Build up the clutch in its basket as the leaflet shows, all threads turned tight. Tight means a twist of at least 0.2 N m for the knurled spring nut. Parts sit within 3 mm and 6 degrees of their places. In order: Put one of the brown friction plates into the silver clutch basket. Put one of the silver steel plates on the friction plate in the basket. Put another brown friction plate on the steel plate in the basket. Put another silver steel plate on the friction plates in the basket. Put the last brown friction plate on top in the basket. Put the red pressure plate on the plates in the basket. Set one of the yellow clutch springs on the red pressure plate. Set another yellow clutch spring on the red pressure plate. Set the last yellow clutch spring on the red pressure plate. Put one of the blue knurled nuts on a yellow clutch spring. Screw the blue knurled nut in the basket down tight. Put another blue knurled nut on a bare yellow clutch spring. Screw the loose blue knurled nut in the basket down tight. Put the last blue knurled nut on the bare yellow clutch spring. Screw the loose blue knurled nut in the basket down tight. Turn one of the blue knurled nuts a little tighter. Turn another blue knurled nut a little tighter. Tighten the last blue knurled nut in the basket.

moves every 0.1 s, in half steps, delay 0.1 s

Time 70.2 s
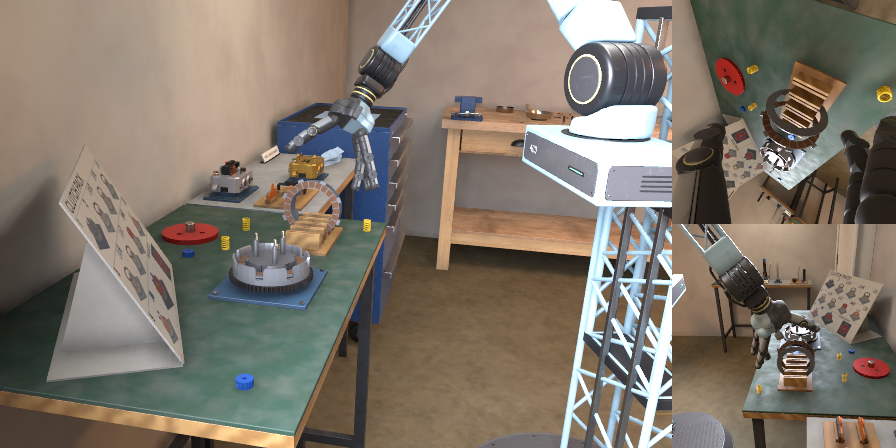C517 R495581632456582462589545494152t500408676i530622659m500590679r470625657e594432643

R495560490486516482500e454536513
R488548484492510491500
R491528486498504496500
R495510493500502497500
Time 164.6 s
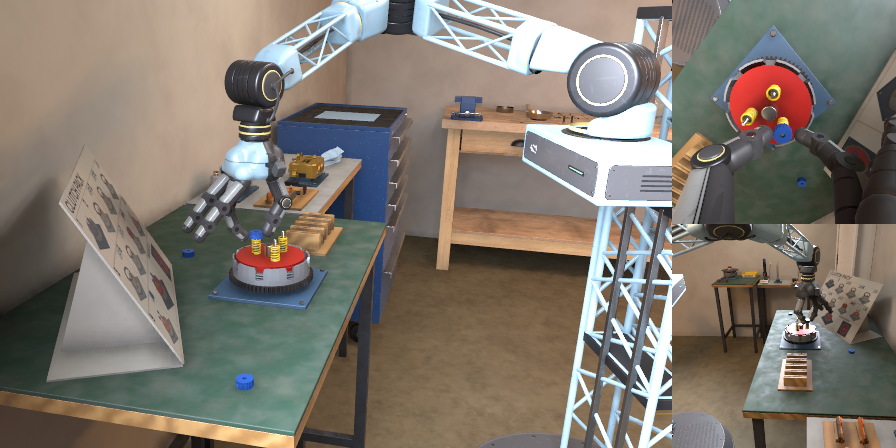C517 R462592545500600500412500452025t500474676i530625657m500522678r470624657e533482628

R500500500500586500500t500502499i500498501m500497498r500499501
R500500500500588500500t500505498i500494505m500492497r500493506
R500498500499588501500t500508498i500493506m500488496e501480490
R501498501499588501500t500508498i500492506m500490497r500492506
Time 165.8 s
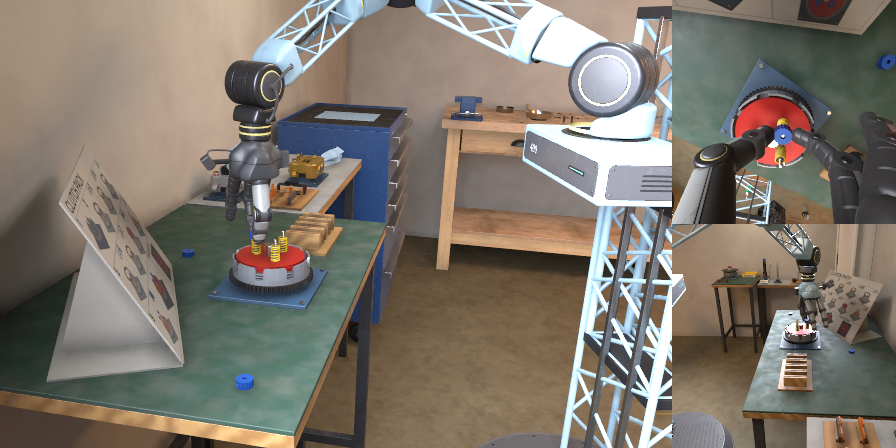C517 R462592545500600500481500598020t500476676i530602673m500519677r470602673e533466618

R501498499499590501500i500495502r500496502
R500500500500592500500i500496502r500496501
R501500499500592500500
R501498499501592501500
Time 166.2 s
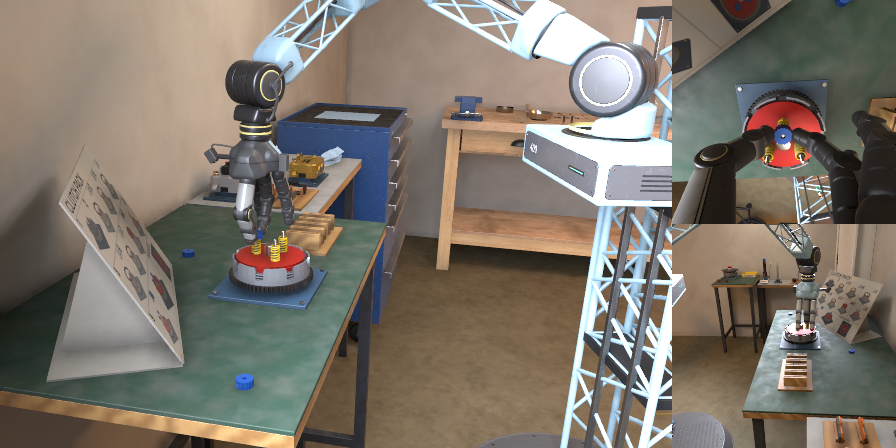C517 R463592545501600500545500589020t500476676i530595676m500519677r470595676e533460613

R501498499501590501500
R499498499500590500500
R500500497499592501500
R501498499499594501500
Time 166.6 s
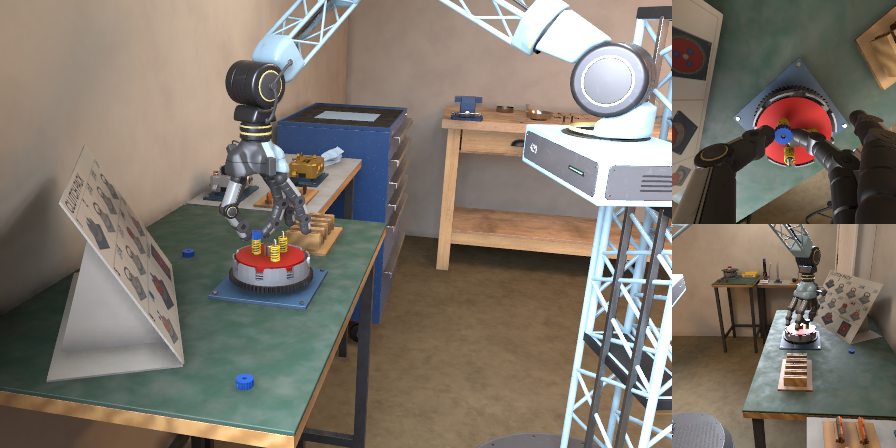C517 R463592545500600500590500543020t500476676i530594677m500520678r470594676e533453606

R500498497501594501500
R499498499500594500500
R499498499500596500500
R499498499500598500500
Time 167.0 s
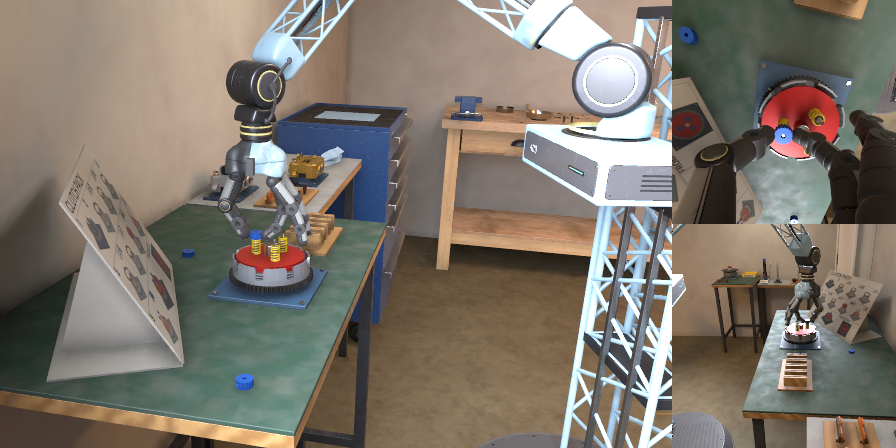C517 R463592545500600500597500477020t500476676i530594677m500520678r470594676e534447597

R499500499501600501500
R499498499501600501500
R499498499500600500500
R499498499500600500500
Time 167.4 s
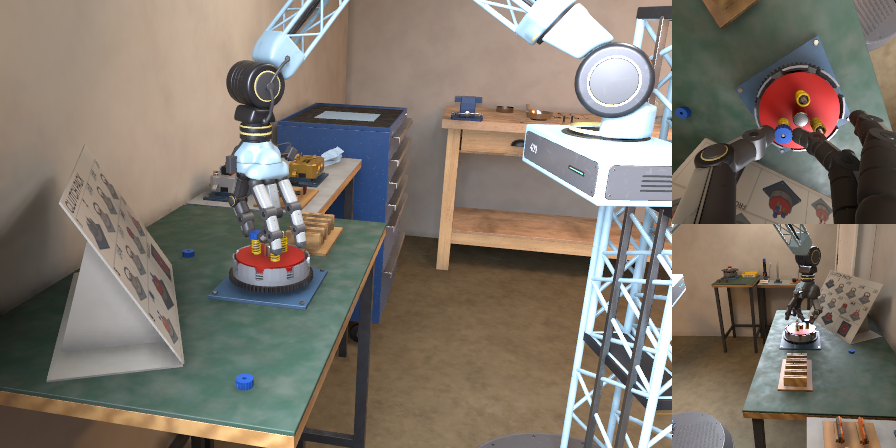C517 R463592544500600500558500419020t500476676i530594677m500520678r470594676e534442587

R499498499501602501500
R499498499501604501500
R499498499501604501500
R497498500500604500500
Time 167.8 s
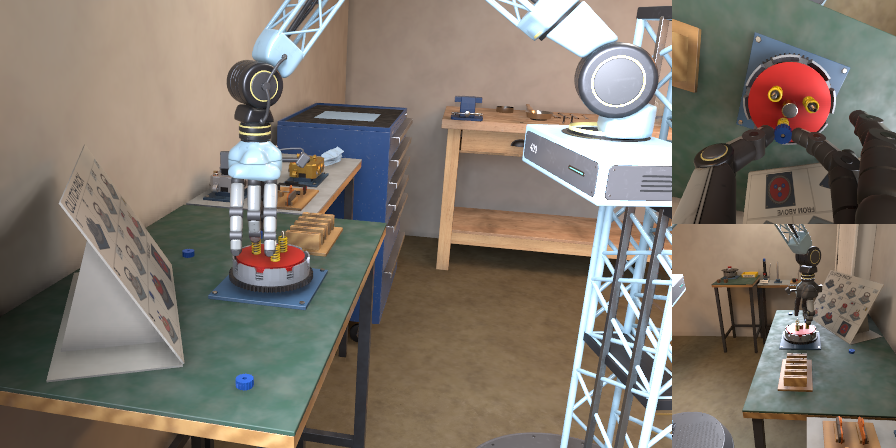C517 R462592544500600500488500401020t500476676i530594677m500519678r470594676e534438577

R497498500500606500500
R499498499501580501500
R500498500501538501500
hold
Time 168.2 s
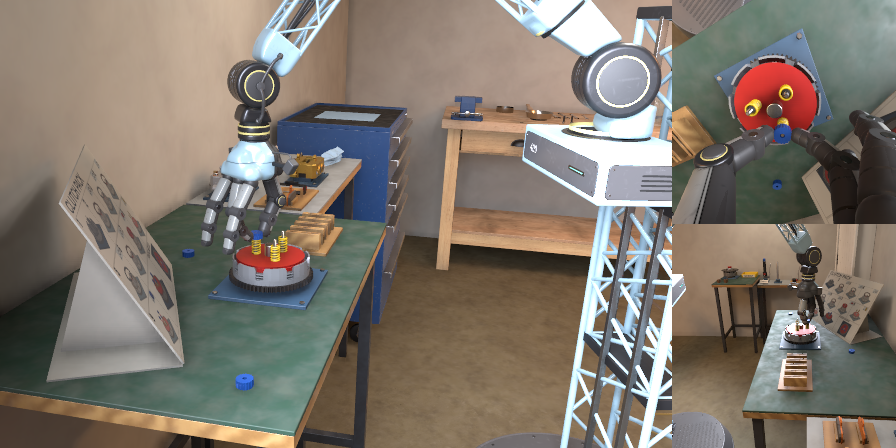C517 R462592544500600500431500427020t500475676i530594677m500518677r470594676e535436569

R500498500500500500500
R500498500
Rm500490497
R500498500500492500500t500504499m500495499
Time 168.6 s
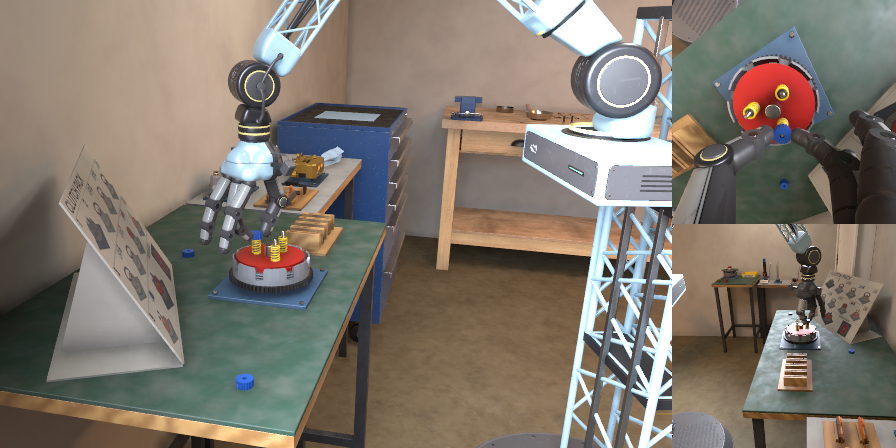C517 R462592544500600500430500428020t500475676i530594677m500518677r470594676e535436569

R500498500500480500500t500499500m500499500
R500500500500462500500m500501500e498510541
R501500501500442500500
R501500501499430499500t500500499m500501500
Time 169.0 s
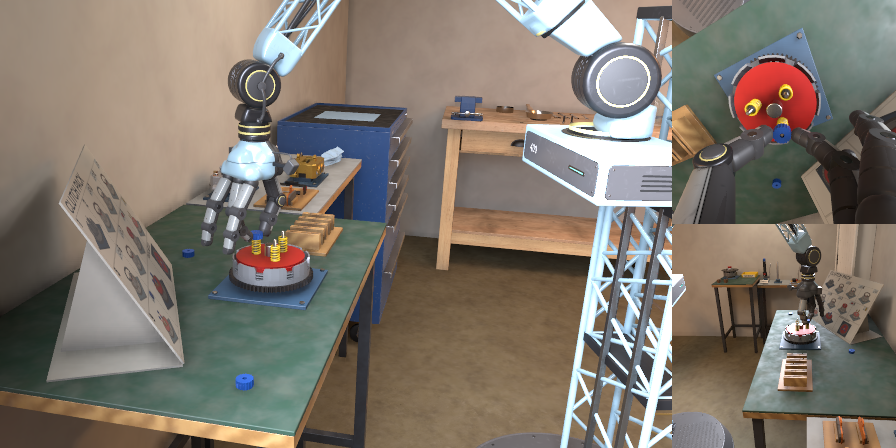C517 R462592544500600501445500416024t500473676i530594677m500520678r470594676e535438575

R501500499499420499500t500499500i500504498m500502500r500504498
R501500499500410500500t500498500m500503499
R501500501500402500500
R501502501500400500500
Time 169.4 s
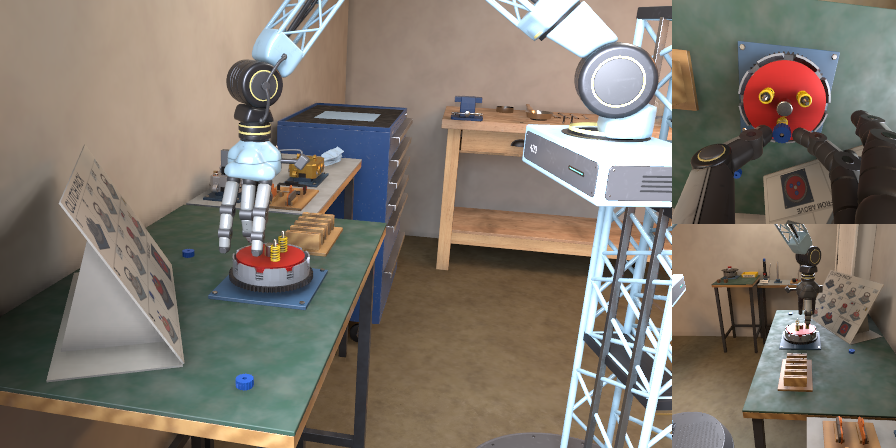C517 R462592544500600500503500400027t500472676i530597675m500523678r470597674e534441584

R501502501501400499500t500501500i500512494r500511495
R501500501501400499500i500519489m500501501r500518490
R501500501499400499500i500518489m500501501
R501500501499402499500i500513490r500514490
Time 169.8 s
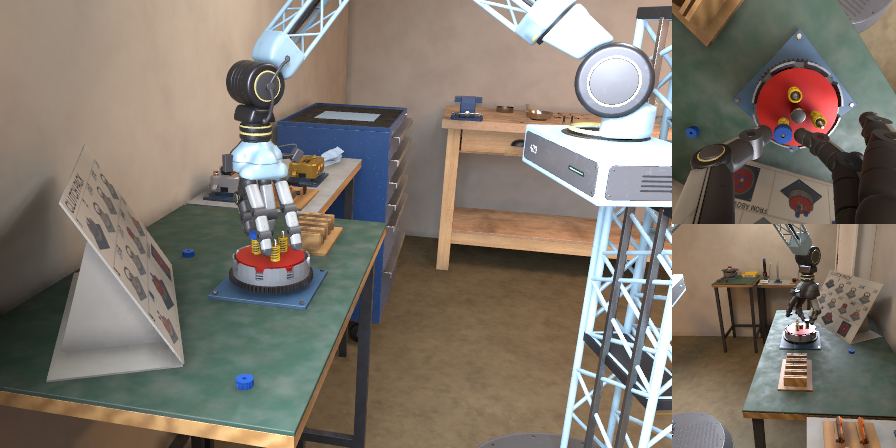C517 R463592544500600501569501427029t500472676i530612667m500524678r470610668e534446595

R501502501500404500500i500509492r500511492
R500500500500406500500i500506494r500508493
R500500500500406500500i500504496r500504496
R500500503500406500500r500502498
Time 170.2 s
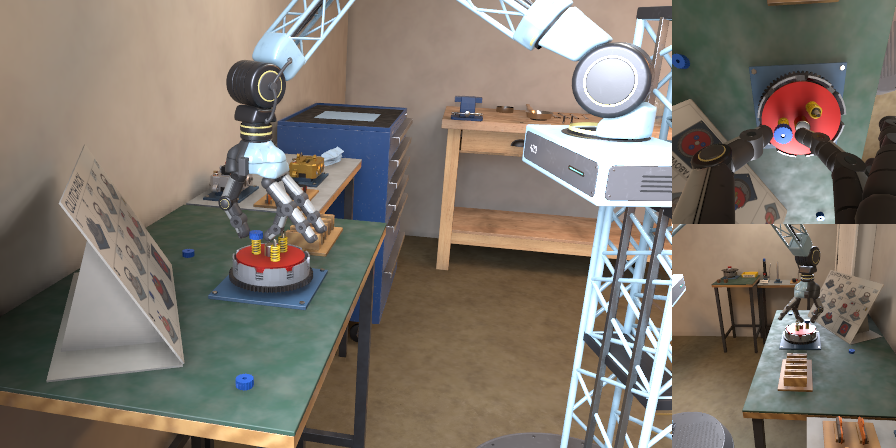C517 R463592545500600500599500488029t500473676i530623658m500525678r470623659e533452604

R500502500500406500500i500502499
R500500500501406499500
R499500501501408499500
R500500500499410499500
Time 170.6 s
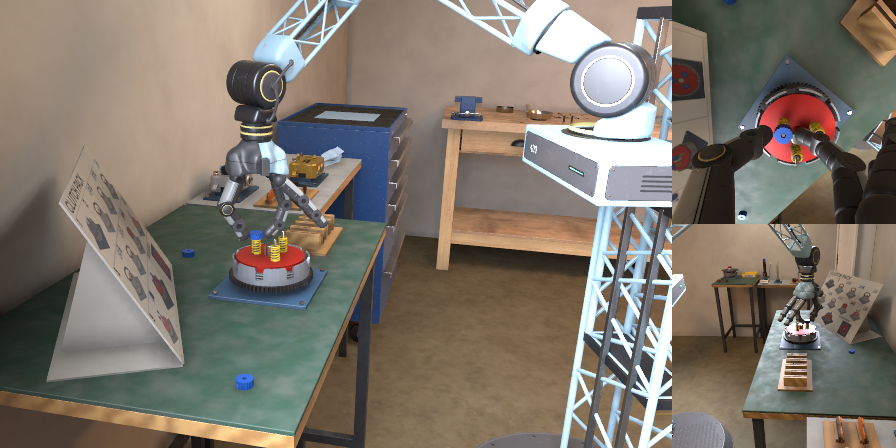C517 R463592545500600501585500553029t500473676i530626656m500525678r470625657e533458611

R500502500499410499500
R499500501500408500500
R499500501500410500500
R500500500500412500500
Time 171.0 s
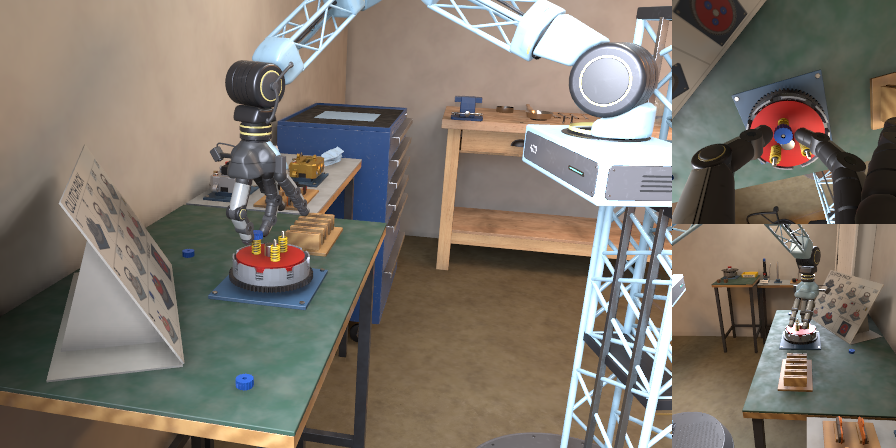C517 R462592545500600500534500594029t500473676i530625657m500525678r470625657e533465618

R500500500500412500500
R499500499501412499500
R500500500501414499500
R500500500500414500500
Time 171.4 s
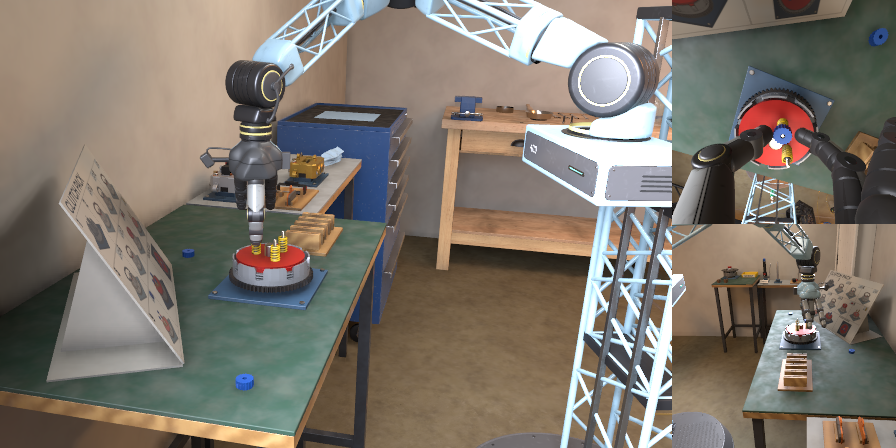C517 R462592545500600501472499596029t500473676i530625657m500525678r470625657e533471621

R500500500499412499500
R499500499500412500500
R499502499500412500500
R501500499501412499500e498532517
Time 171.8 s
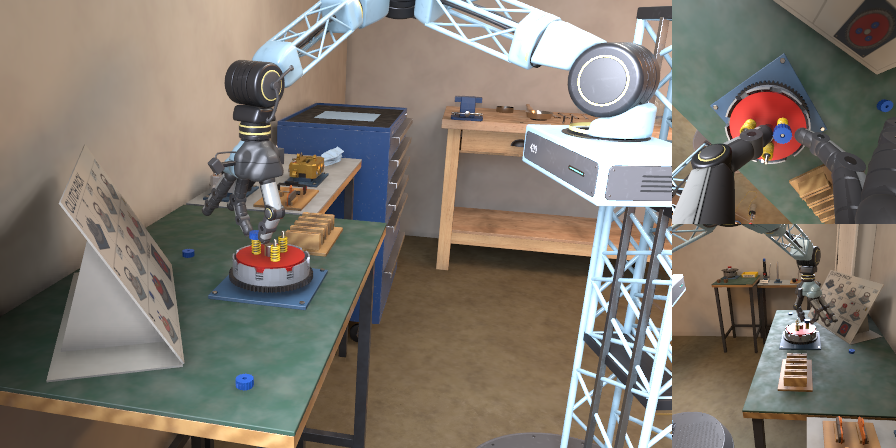C517 R462592545500600500421500561029t500473676i530625657m500525678r470625657e533476625

R500500500501412499500
R499500499500412500500
R500500497500412500500
R501500499501412499500
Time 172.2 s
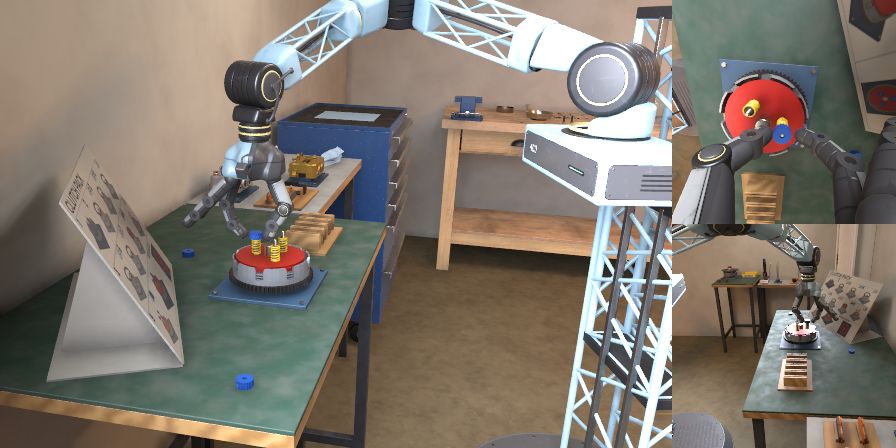C517 R462592545500600500400500502029t500472676i530625657m500525678r470625657e533482628

R500500500501414499500
R500500500500418500500
R500500500500444500500
R500500500
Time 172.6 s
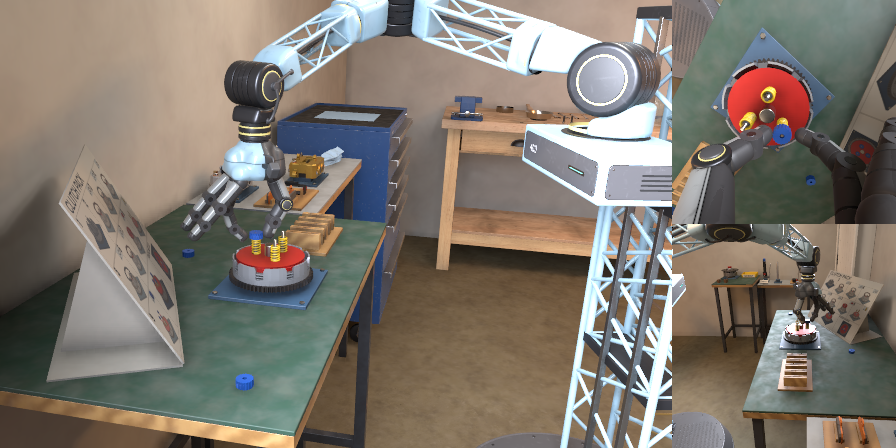C517 R462592545500600500417500445029t500472676i530625657m500525678r470625657e533485630

hold
R501500499500500500500
hold
hold
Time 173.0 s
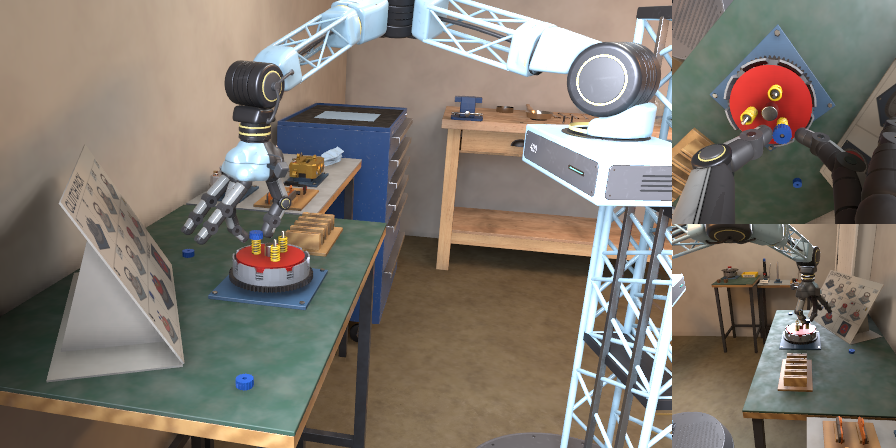C517 R462592545500600500419500441029t500472676i530625657m500525678r470625657e532485630

R500500500500512500500t500502500m500498500
R500498500500528500500t500505500m500495500
R499498501500554500500t500504499i500499501m500495499r500499501e500494497
R500500500500574500500t500506498i500496503m500492497r500494505
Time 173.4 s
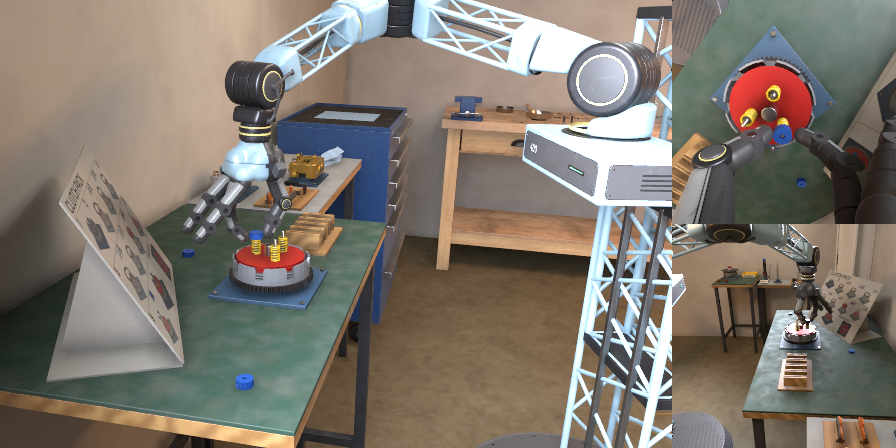C517 R462592545500600500412500452025t500474676i530625657m500522678r470625657e532484629

R500500500500586500500t500509497i500492507m500489496r500493506
R500500500499588501500t500508497i500493506r500492506
R500498500499588501500t500509497i500492506m500489496r500492506
R500498500499588501500i500492506r500492506
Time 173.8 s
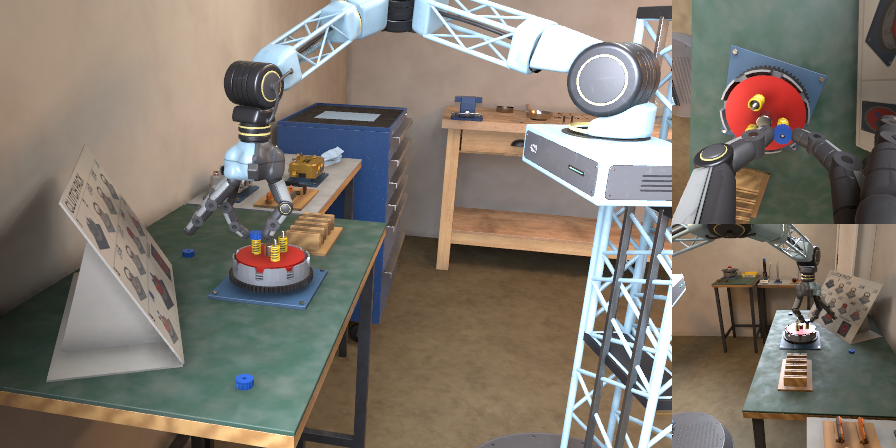C517 R462592545500600500401500511020t500475676i530618663m500519677r470617663e533480627

R500498500500588500500i500492506r500492505
R500498500500588500500i500492505r500492505
R500498500500588500500i500494504r500492505
R500498500499588501500r500492505
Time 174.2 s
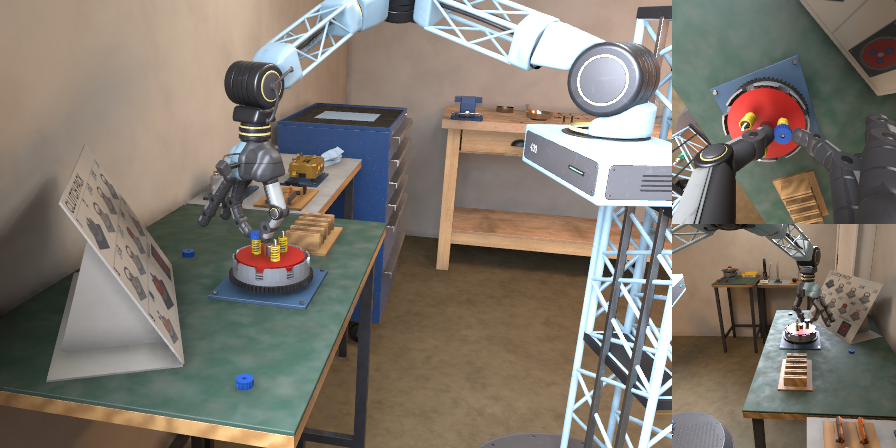C517 R462592545500600500427500568020t500476676i530607671m500519677r470607670e532475624

R500498500499588501500i500496502r500492505
R500498500501588501500i500497501r500493504
R500498500501588501500
R499498499500588500500i500496502
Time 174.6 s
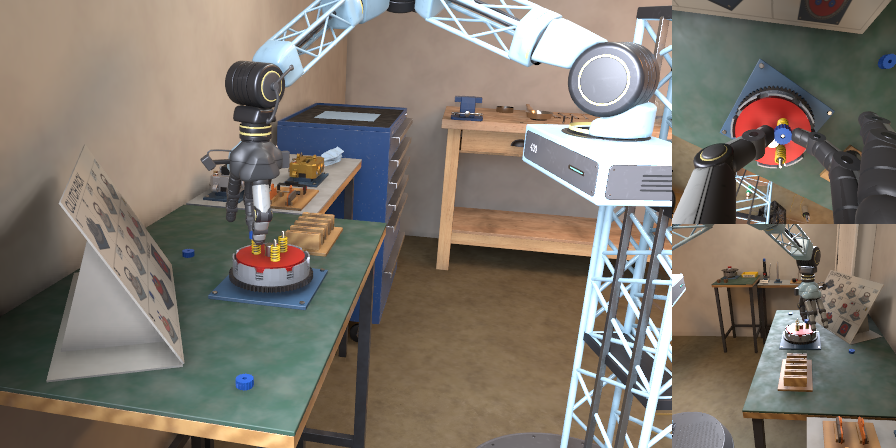C517 R463592545500600501481499598020t500476676i530603673m500519677r470598675e533468620

R500498500499588501500i500494503e501480484
R500498500499588501500
R500498500500590500500
R500498500500590500500i500497501
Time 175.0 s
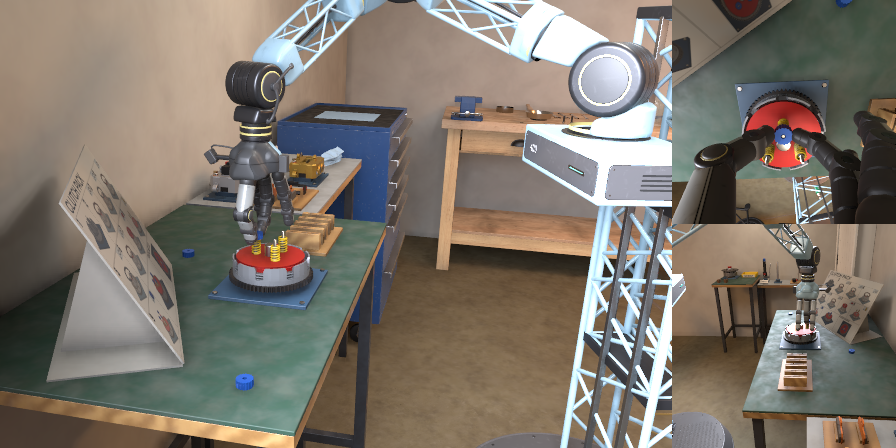C517 R463592545500600500543500590020t500476675i530598675m500520677r470597676e533464616

R500498500501590501500
R500498500501592501500
R499498499500592500500
R500498500499592501500
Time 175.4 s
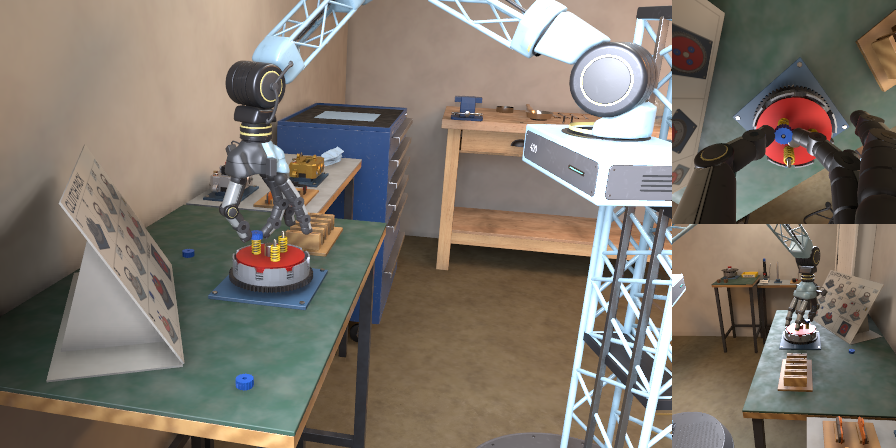C517 R463593545500600500590500545020t500477675i530595676m500520677r470597676e533457609

R500498500499594501500
R500498500501594501500
R499498499500594500500
R499498499500596500500
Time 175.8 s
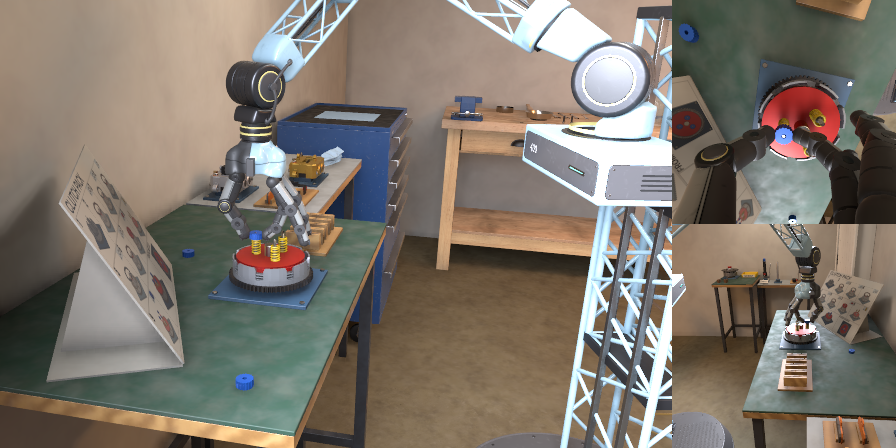C517 R463593545500600500598500479020t500477675i530595676m500520677r470597676e533451602

R500498500500596500500
R499498499501598501500
R500498497501598501500
R499498499500598500500
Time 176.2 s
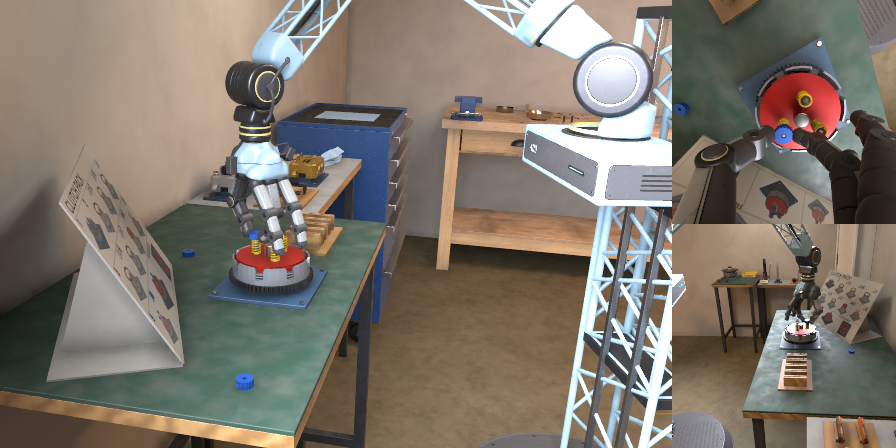C517 R462593544500600500561500421020t500477675i530595676m500520677r470597676e533445592

R499498499500600500500
R499496499501602501500
R499498499501602501500
R499498499500602500500
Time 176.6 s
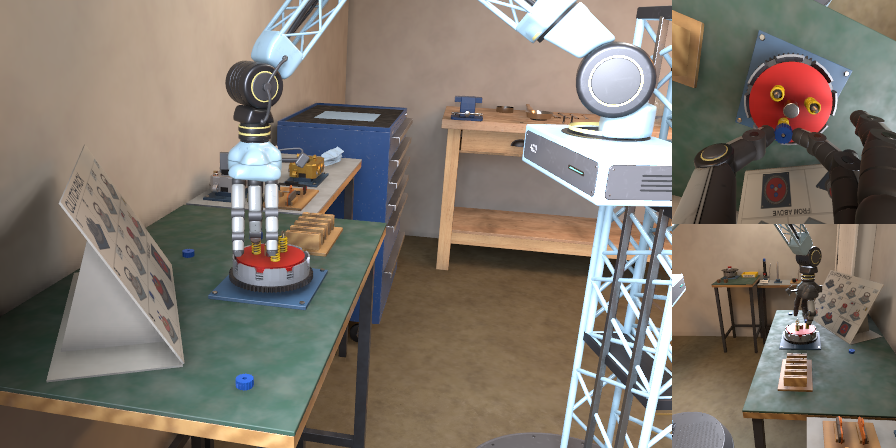C517 R462593544500600500493500400020t500476676i530595676m500520677r470597676e534440582

R499498499499606501500
R499496499501592501500
R499496499501552501500
R499498499500516500500
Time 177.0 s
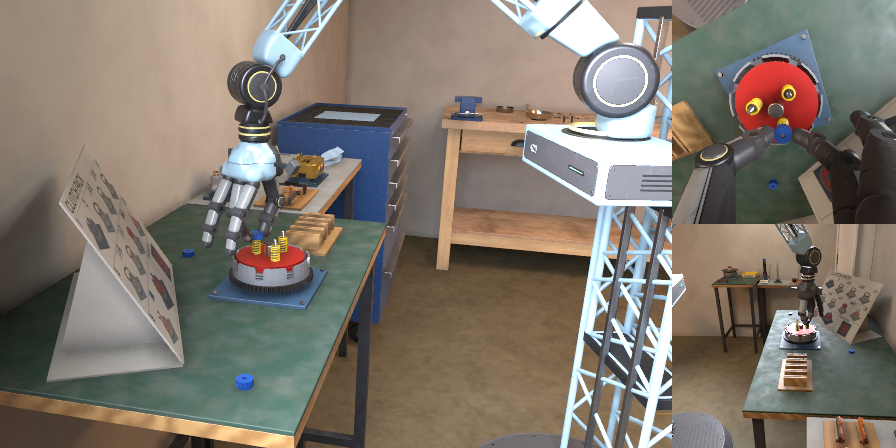C517 R462592544500600500432500427020t500475676i530595676m500519677r470597676e534437573

hold
R500498500
R500498500500494500500t500506498m500494498
R500498500500484500500t500501500m500499500
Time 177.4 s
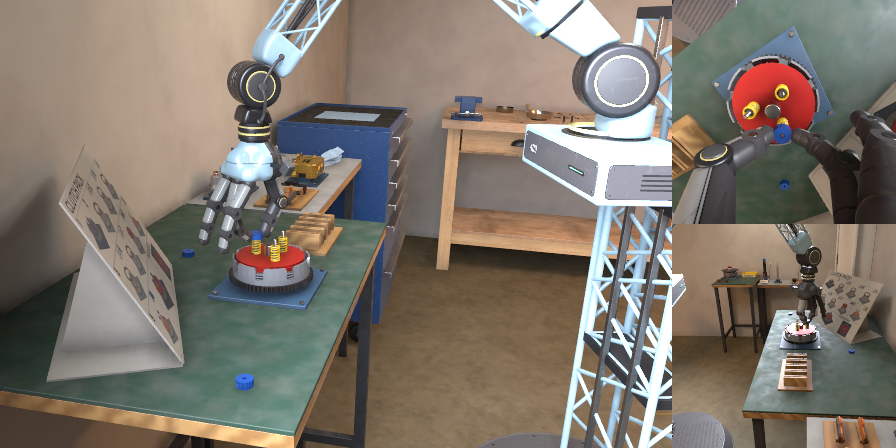C517 R462593544500600500430500428020t500475676i530595676m500519677r470597676e534437574

R500498500500462500500t500499500m500501500
R501498499500430500500
R503500500501406499500t500499500m500501500
R501500501501396499500m500501500
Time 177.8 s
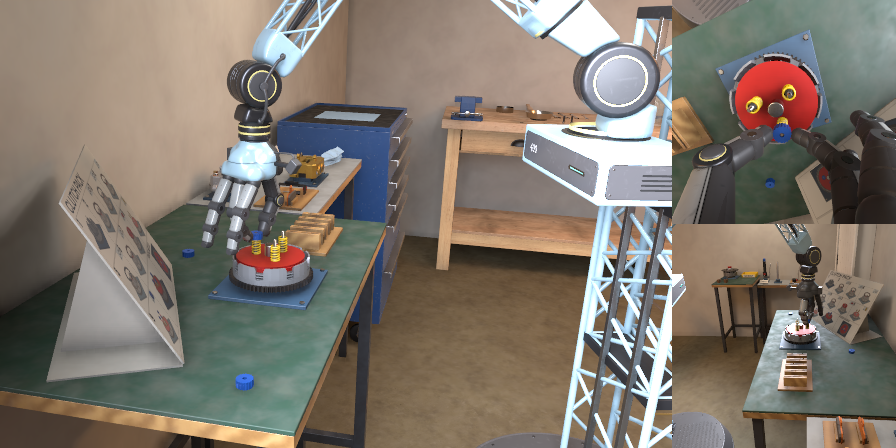C517 R462592544500600500459500409024t500473676i530595676m500520677r470597676e534439580

R501502501500396497500t500499500m500502500
R501502501499398499500
R501500501499400499500
R503500500500400500500t500500499
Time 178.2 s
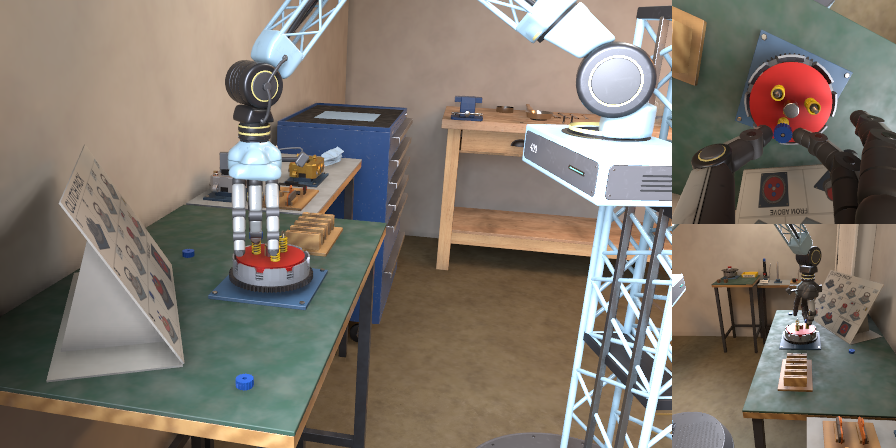C517 R462592544500600500532500405027t500472676i530595676m500522677r470597676e534444591

R500500500500402500500i500505497m500501500r500505497
R501502501500402500500i500511494r500510494
R500500503500402500500i500517491m500502500r500516490
R501500501499404499500i500517490r500515490
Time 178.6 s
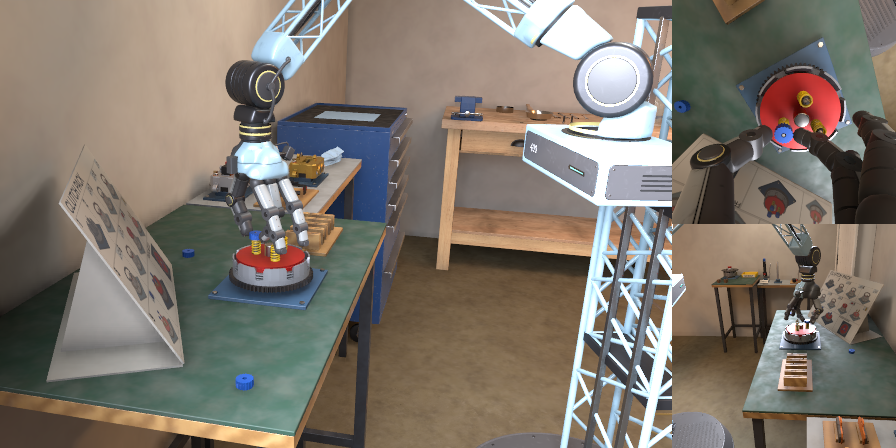C517 R463592545500600500586500449027t500472676i530602672m500523677r470603672e533449600

R500500500499406499500i500512492r500512492
R501502501500406500500i500509493r500509493
R501500501500406500500i500508494r500508494
R500500500500406500500i500506495m500501501r500506495
